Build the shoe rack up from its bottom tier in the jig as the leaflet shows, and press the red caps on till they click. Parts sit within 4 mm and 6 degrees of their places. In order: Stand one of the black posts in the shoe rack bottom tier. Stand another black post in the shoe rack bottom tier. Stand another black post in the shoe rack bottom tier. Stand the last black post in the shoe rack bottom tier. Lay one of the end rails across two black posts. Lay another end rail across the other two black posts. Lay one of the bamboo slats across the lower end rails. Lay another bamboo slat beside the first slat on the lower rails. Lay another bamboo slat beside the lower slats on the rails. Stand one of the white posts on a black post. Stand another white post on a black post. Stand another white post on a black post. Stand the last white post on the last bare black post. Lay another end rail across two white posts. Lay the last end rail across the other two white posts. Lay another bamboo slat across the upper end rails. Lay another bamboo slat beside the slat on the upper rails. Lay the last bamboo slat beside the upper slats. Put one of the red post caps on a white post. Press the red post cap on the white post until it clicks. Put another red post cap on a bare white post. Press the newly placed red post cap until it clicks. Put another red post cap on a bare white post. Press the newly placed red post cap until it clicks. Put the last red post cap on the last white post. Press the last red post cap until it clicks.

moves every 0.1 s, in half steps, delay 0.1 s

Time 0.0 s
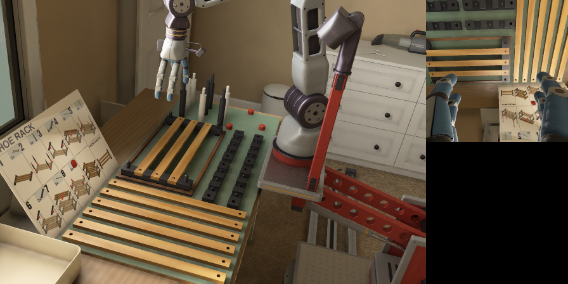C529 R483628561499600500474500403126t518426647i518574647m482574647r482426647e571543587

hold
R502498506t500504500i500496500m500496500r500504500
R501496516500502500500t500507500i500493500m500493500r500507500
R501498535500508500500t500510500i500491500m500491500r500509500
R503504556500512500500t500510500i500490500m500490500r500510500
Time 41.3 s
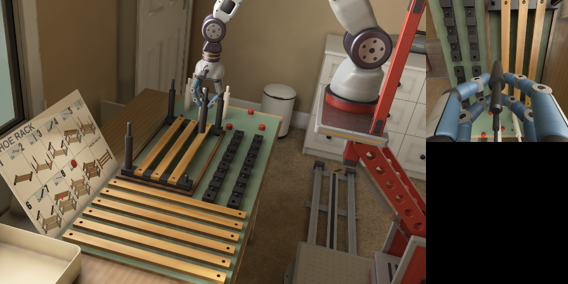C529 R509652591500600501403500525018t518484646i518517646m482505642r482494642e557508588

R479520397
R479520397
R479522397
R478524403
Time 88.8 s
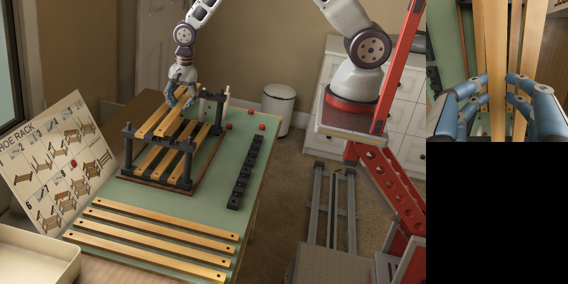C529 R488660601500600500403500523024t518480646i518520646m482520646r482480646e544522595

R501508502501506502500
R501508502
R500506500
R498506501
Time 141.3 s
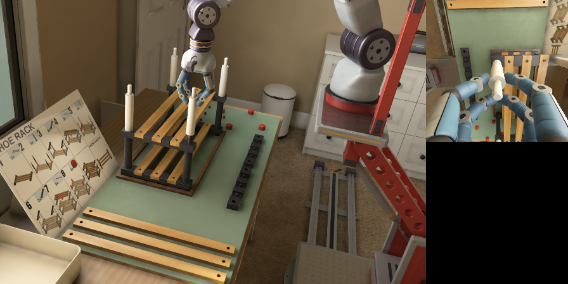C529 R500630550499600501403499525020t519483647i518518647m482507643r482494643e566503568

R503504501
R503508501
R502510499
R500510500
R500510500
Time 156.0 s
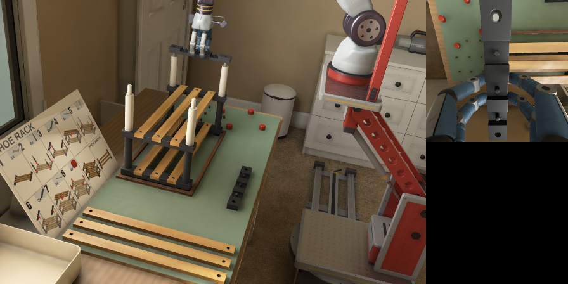C529 R501629651499600502475501403030t519477646i518523646m482523646r482477646e575507649

R502510499
R500510500
R498512501
R500512500
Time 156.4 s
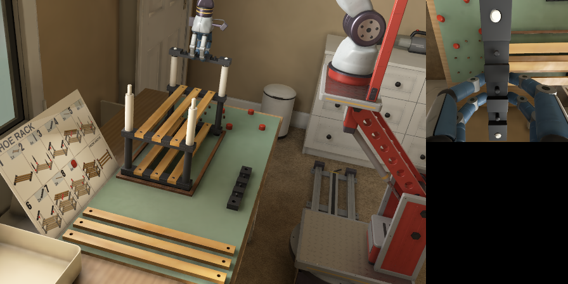C529 R501631651499600502475501403030t519477646i518523646m482523646r482477646e574508649

R500510500
hold
R500502500
hold
hold
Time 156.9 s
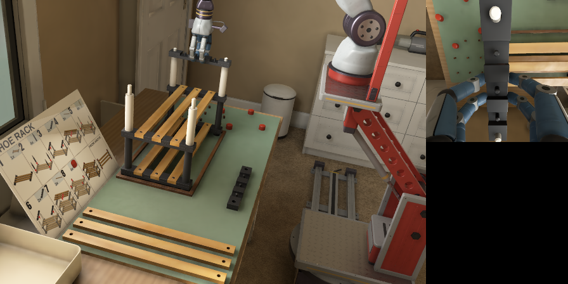C529 R501633651499600501475501403030t519477646i518523646m482523646r482477646e573509649

R500500500t500514495i500479492m500479492r500521492
Rt500505499i500493498m500492498r500507498
R500498500t500499500i500500501m500500501r500500501
Ri500501500m500501500r500499500
R500498500
R500496500t500500499i500500499m500500499r500500499
R500490500t500498500i500502500m500502500r500498500
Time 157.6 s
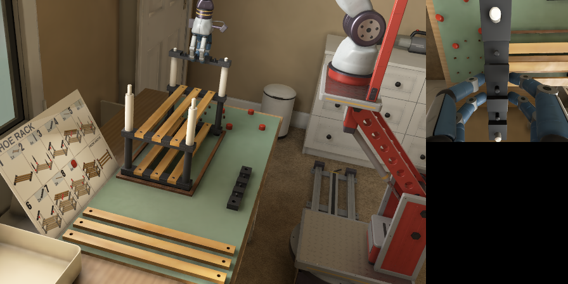C529 R501633651499600502475501403035t519475646i518526646m482525647r482475647e573509649

R500478500t500494500i500506500m500506500r500494500
R500454500500502500500t500494500
R504434495500506500500t500496500i500503500
R520432487500514500500r500499500
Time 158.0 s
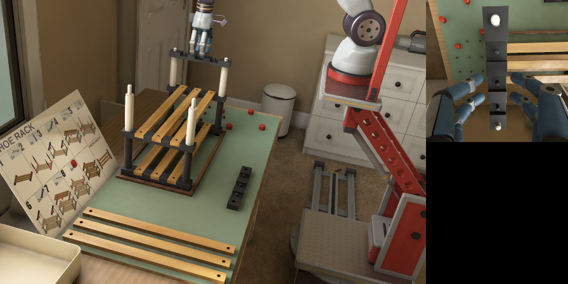C529 R501625651499600502474501403045t519469646i518531646m482530647r482470647e575507649

R535444477500520500500
R557468466500528500500
R573492458499532498500
R582512457499536498500
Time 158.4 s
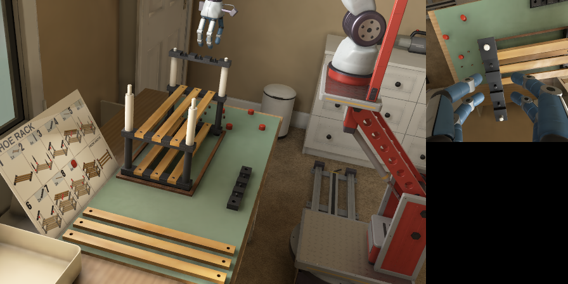C529 R511616645499600502458501409046t519469646i518531646m482531647r482469647e586499647

R581526460500538500500
R582534464500536500500
R583540470500536500500
R582544476499538498500
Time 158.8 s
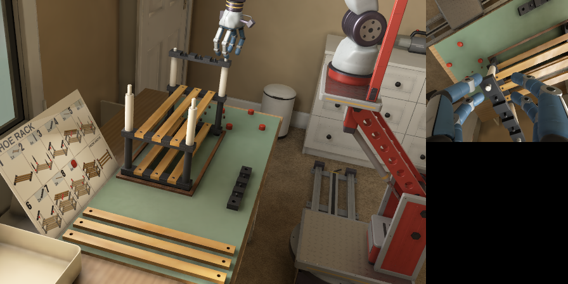C529 R528622637499600502435501424046t519469646i518531646m482531647r482469647e595494644

R582548480499538498500
R578554485500538500500
R574560490498536501500
R569566493498536501500
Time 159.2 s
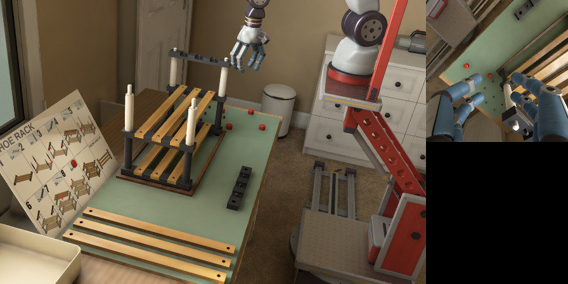C529 R545633633499600501417500445046t519469646i518531646m482531647r482469647e598492641

R564570496500538500500
R556578497499538498500
R548584497499536498500
R540588500500536500500
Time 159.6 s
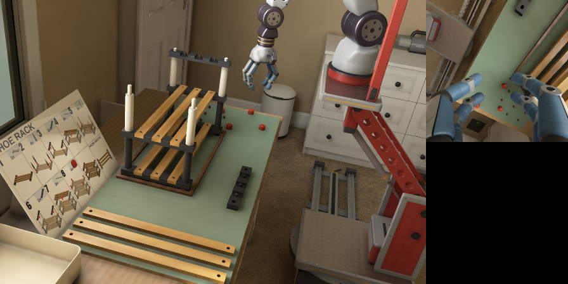C529 R558649632500600500405500470046t519469646i518531646m482531647r482469647e591496638

R531590499500538500500
R522592500500538500500
R514594500500536500500
R507598500501536502500
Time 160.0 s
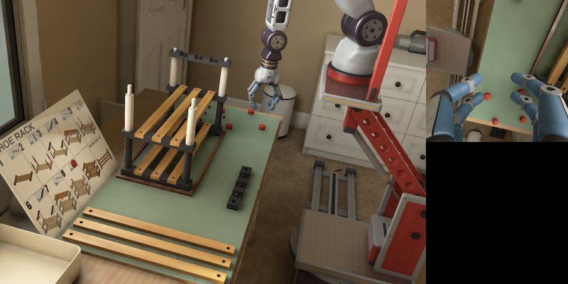C529 R564669632500600500400500497046t519469646i518531646m482531647r482469647e573510634

R503600501501536502500
R500592500500528500500
R500580500498520501500
R500558500498512501500
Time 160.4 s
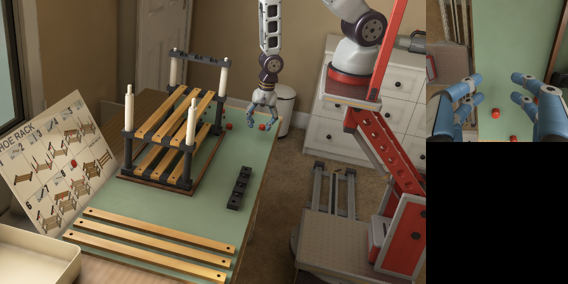C529 R565689632500600500402500520046t519469646i518531646m482531647r482469647e557531630

R500536500500506500500
R500516500
hold
hold
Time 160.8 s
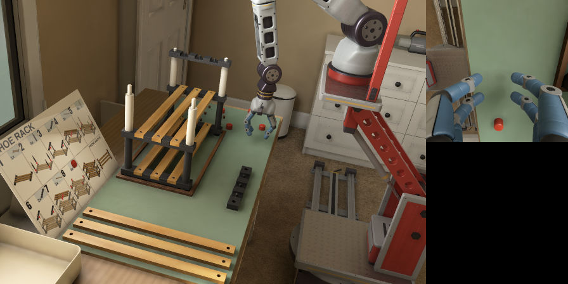C529 R565696632500600500403500525046t519469646i518531646m482531647r482469647e551540629

B500501500
B500506500
B500516500
B500528500
B500539500
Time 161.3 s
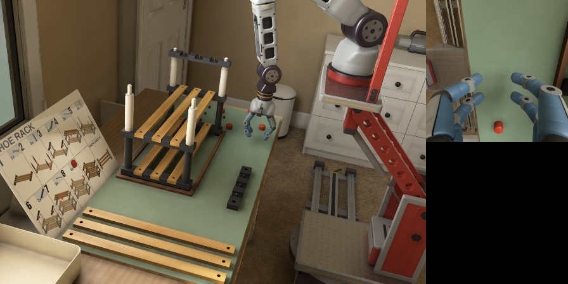C529 R564696628500600500403500525046t519469646i518531646m482531647r482469647e551540626

B500547500
B500555500
B500561500
B500565500
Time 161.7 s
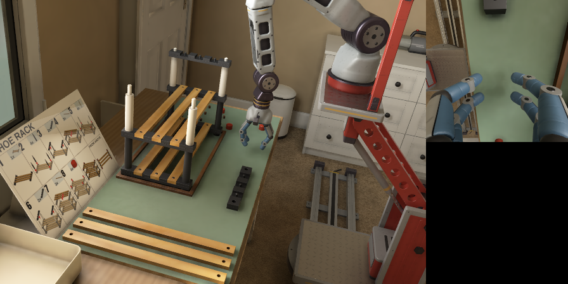C529 R558696607500600500403500525046t519469646i518531646m482531647r482469647e546540608

B500567500
B500567500
B500565500
B501560500
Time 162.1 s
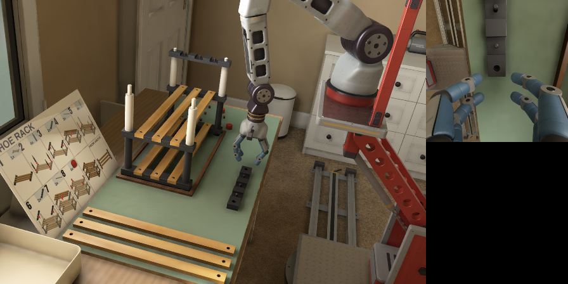C529 R551696580500600500403500525046t519469646i518531646m482531647r482469647e538540580

B501554500
B500547499
B500538499
B500527500
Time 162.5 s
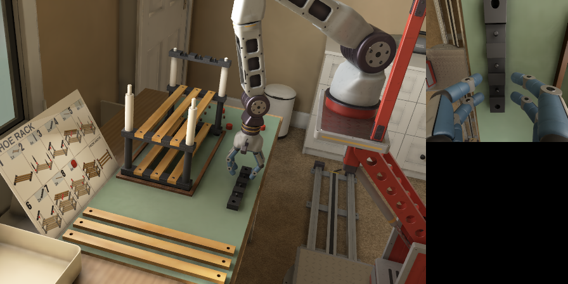C529 R545696558500600500403500525046t519469646i518531646m482531647r482469647e532540557

B500516501
hold
hold
hold
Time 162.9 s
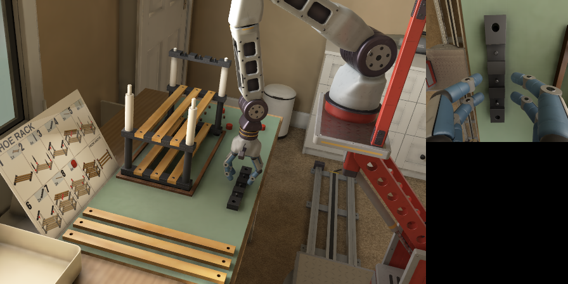C529 R544696552500600500403500525046t519469646i518531646m482531647r482469647e530540549

hold
hold
R500508500
R502520499
R503534501
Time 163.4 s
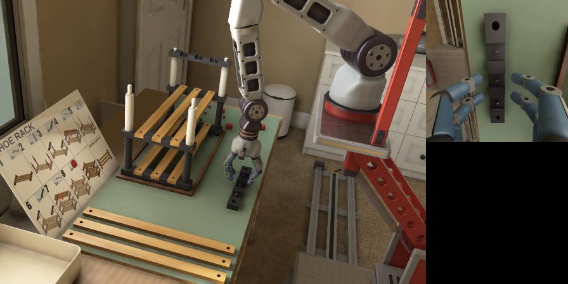C529 R544697552500600500403500525046t519469646i518531646m482531647r482469647e530541549

R500542500t500501500i500499500m500498500r500502500
R500538500t500504500i500495500m500495500r500505500
R500526500r500505500
R500512500t500504500i500496500m500495500r500505500
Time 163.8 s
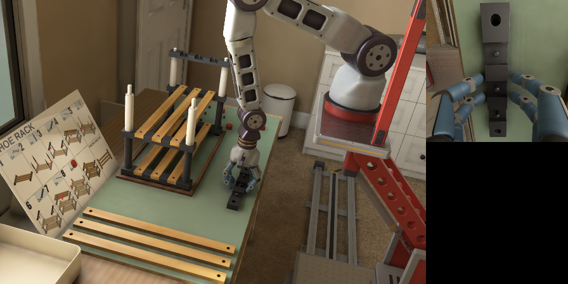C529 R544705552500600500403500525041t519471646i518528646m482528647r482472647e526549548

R500504500t500504500i500496500m500495500r500505500
R500500500t500504500i500496500m500495500r500505500
Rt500504500i500495500m500499500r500501500
Rt500503499i500495498m500494498r500506498
Rt500510497i500484495m500483494r500517494
Rt500517493i500475490m500473489r500527489
